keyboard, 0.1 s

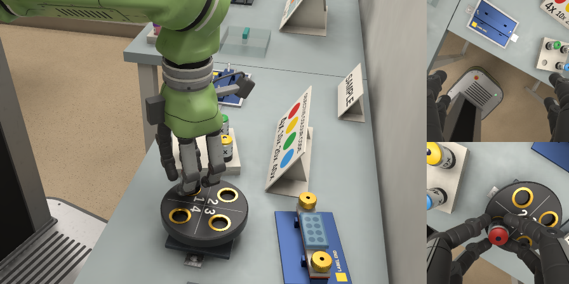R -27 406 470, 0 100 -1, 47 0 -88, 15, tips 19 -16 146, 18 15 147, -18 16 146, -18 -16 146. L -109 259 826, 19 98 -11, 25 -15 -96, 126, tips 18 74 147, 18 -74 147, -18 -74 147, -18 74 147. Camera 481, 1 60 80, 100 -2 0

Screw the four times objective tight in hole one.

R> x8 thumb 0 2 0 index 0 -2 0 middle 0 -2 0 ring 0 2 0
